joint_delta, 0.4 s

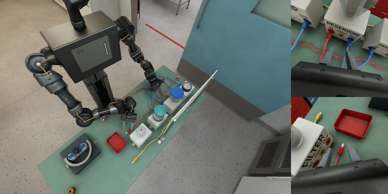R joints 36 2 -79 86 2 -112 -65, 480 -45 64, 44 -47 -76, -73 -68 0, 47. L joints -15 21 -1 127 -20 -77 -131, 415 345 89, 56 16 -81, 27 -96 0, 40. Torso joints 907. Base. Camera 767 -183 1077, -35 36 -87, 64 77 6

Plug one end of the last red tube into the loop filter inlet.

R496498502488504510505500 B500500500
